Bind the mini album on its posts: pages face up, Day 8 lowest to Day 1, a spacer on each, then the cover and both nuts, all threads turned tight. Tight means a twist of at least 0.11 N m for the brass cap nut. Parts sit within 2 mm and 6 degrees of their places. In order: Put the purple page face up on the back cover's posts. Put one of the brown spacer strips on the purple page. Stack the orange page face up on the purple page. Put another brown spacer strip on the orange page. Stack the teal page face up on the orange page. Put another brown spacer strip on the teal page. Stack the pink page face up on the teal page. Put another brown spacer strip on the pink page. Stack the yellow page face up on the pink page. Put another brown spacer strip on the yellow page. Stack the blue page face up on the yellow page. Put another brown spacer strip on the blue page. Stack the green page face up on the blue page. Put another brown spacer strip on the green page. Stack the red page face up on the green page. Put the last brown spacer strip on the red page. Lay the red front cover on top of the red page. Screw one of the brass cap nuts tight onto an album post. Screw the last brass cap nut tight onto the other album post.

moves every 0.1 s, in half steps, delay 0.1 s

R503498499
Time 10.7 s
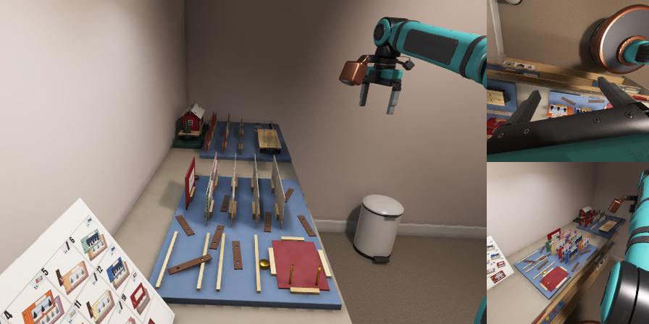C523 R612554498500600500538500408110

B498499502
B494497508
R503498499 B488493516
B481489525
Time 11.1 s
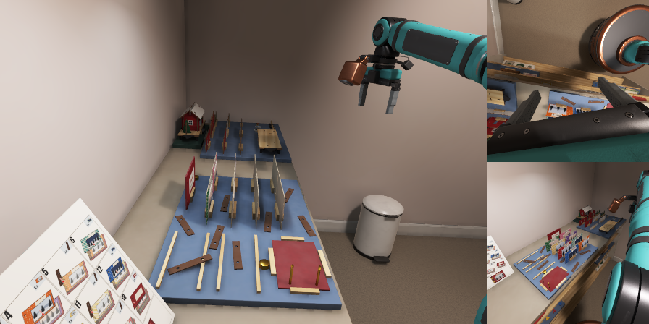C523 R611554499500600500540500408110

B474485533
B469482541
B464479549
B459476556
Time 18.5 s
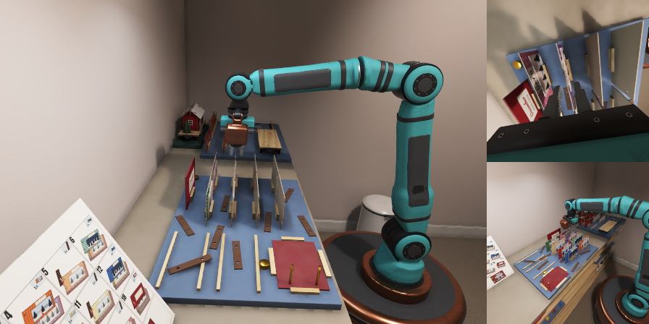C523 R499599497500600500600500499024

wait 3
R500506502
R500516502
R500532502
R500542502
R500540502
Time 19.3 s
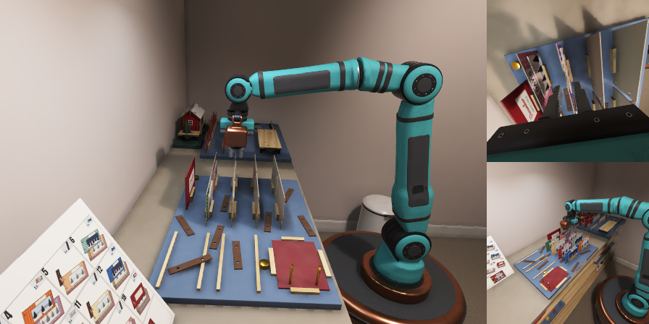C523 R499602497500600500600500499024

R502530500
R502514500
hold
hold
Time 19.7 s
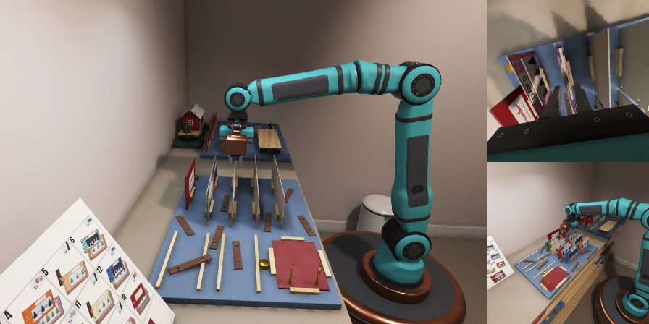C523 R499608497500600500600500498024

R502498502500500500476
hold
hold
hold
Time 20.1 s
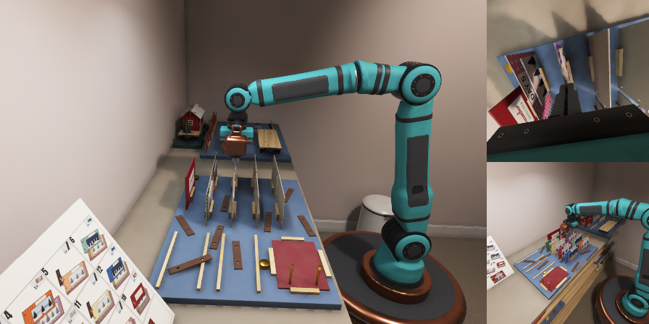C523 R499608497500600500600500498002

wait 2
R502490502
R502478502
R502454502
R502428500
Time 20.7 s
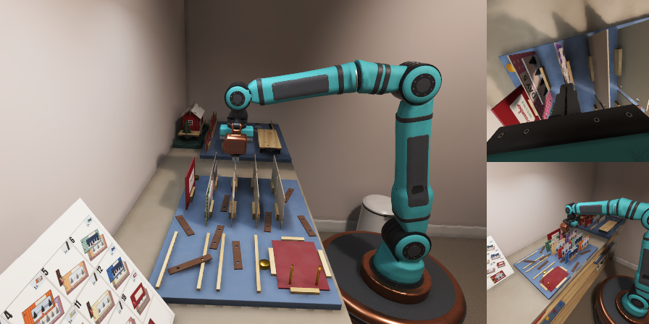C523 R499606498500600500600500498001

R502400500
R502382500
R500374502
R498374496500502500500
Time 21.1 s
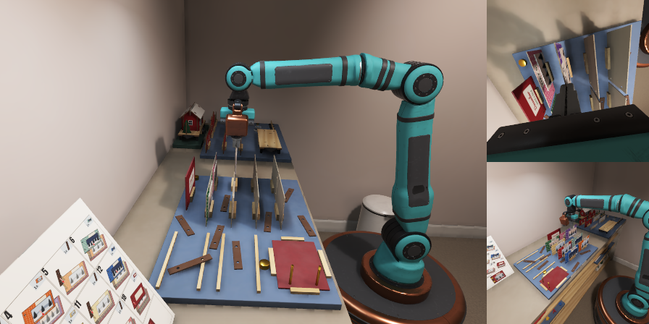C523 R499589497500600500600500499001

R490394476500510500500
R479420452500518500500
R463454421500528500500
R451478399500536500500
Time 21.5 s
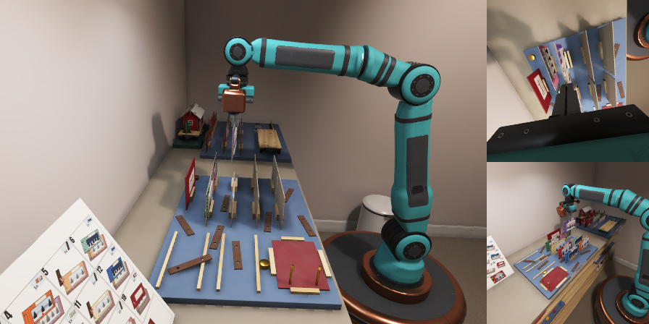C523 R496571492500600500600500492001

R445494383500542500500
R445498379498544500500
R445498380498544500500
R444498381498544501500
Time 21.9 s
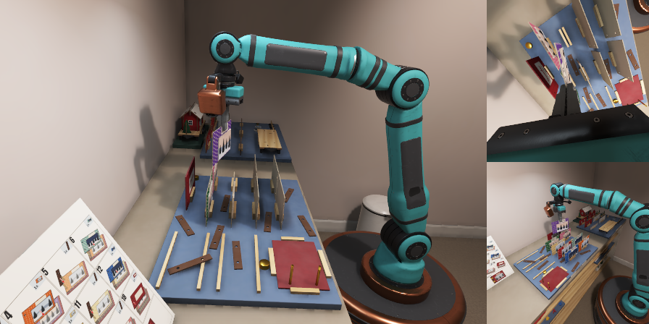C523 R487570472500600500594500467001

R443498381498544501500
R444498380497544499500
R446498381494542497500
R448498386490540492500
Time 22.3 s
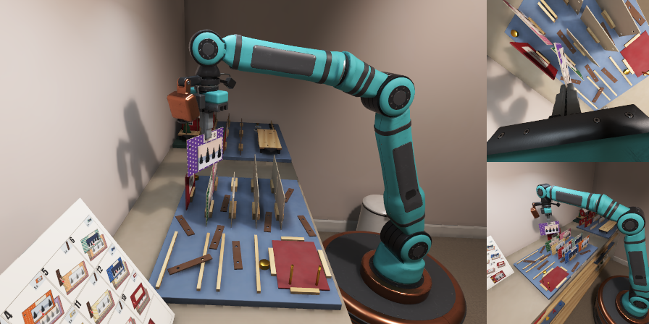C523 R476570451500600500582499443001

R453498400484534485500
R459498414478528480500
R465502431473522474500
R473508442469518469500
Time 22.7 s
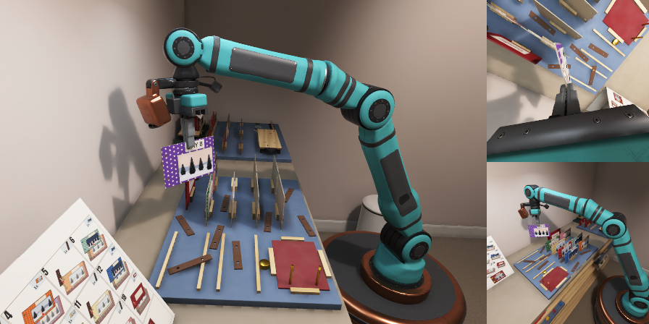C523 R468570433509599489568486428001

R481524458466512469500
R486540470464506469500
R493554481463502469500
R493564487463500470500
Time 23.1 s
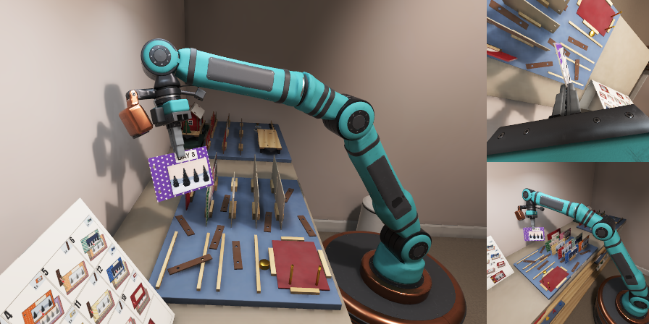C523 R464575424525592469558460429001

R493568489461500468500
R496568489460500470500
R496568489461500471500
R495570491463500473500
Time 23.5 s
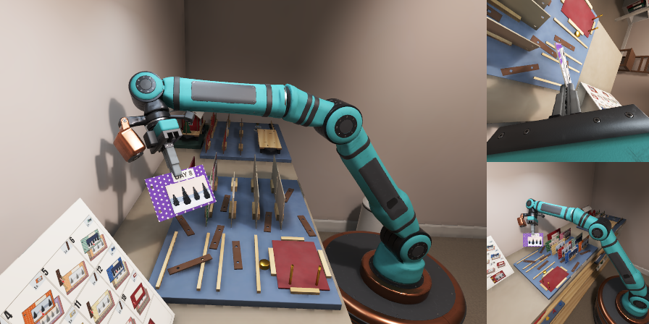C523 R463587422541576450548435441001

R495576491467500473500
R495584491472500477500
R498596496481500485500
R501596498
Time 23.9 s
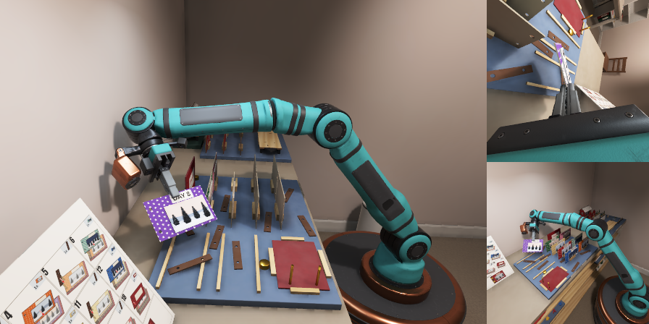C523 R462602419551558437537419455001

R502576501
R502550501
R502522501
hold
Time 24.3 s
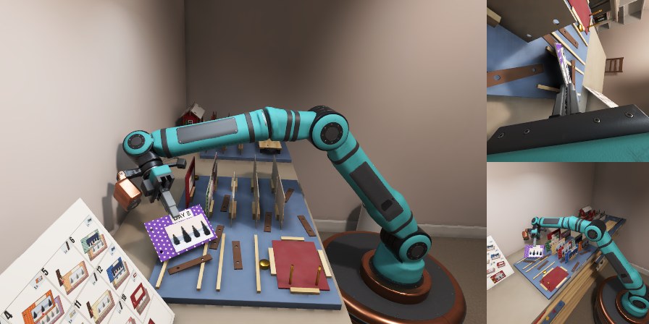C523 R462615419552556436535417457001

hold
hold
R502498501500500500540
R502498501500500500540
R502498501500500500540
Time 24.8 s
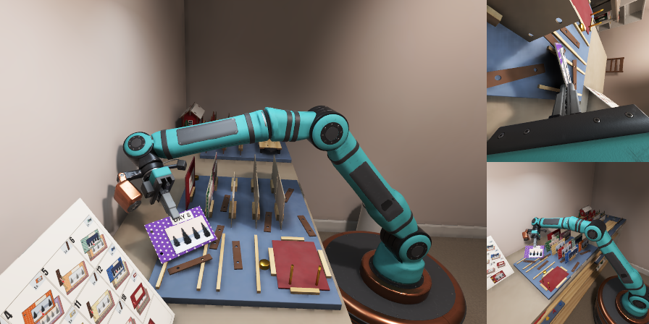C523 R462616419552556436536417457005

R502496504500500500540
R502496504500500500540
R502496504500500500540
R502496501500500500527
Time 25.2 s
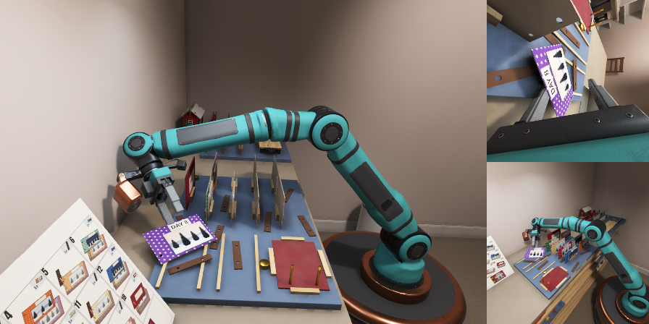C523 R462616419552556436535417457083

hold
hold
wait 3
R500496503500500503500
R497496503503500505500
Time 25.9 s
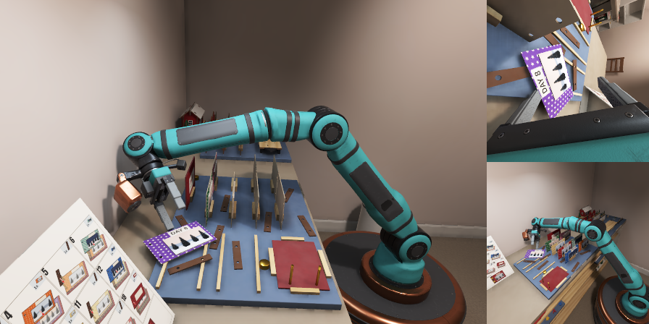C523 R462616419552556436535417456110

R496498499511500509500
R495500496520500517500
R496504489528502523500
R499504486533502527500
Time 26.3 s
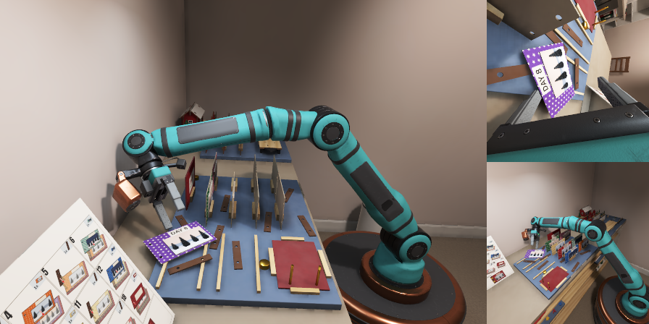C523 R461616419550562439539422452110

R500508482534500528500
R499506482534500528500
R499508482536500529500
R499508482536500529500
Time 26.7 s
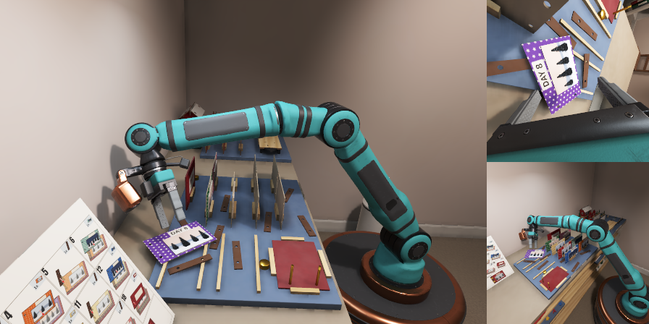C523 R460617416538580453550440438110

R499506482535500530500
R498506483535500530500
R498506486535500530500
R500506490536500529500
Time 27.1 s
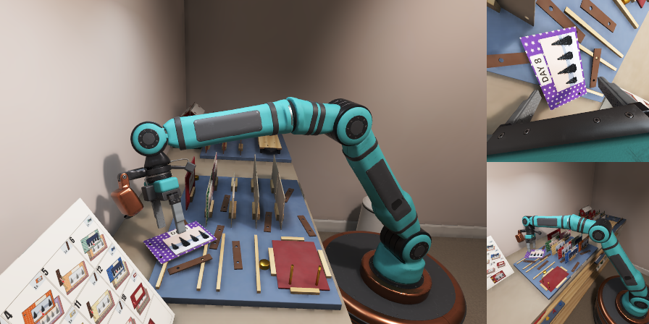C523 R460619412523593472558464427110

R501504496533500529500
R501506498531500528500
R502504501524498522500
R502500501517500514500
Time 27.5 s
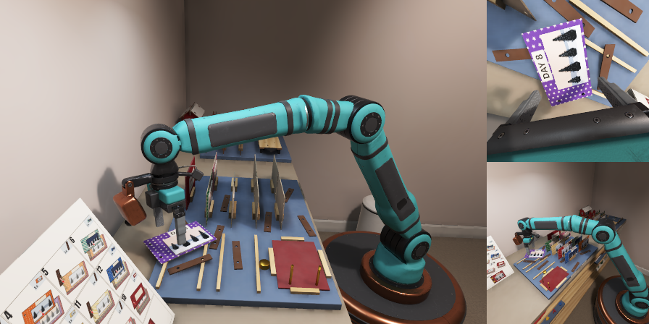C523 R459621411506599492562490422110

R500500503509500508500
hold
hold
hold
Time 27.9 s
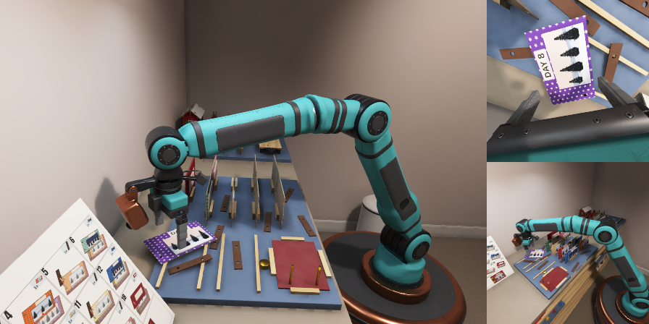C523 R459622411500600500563500422110

R503502500
R503510500
R503522500
R503530500
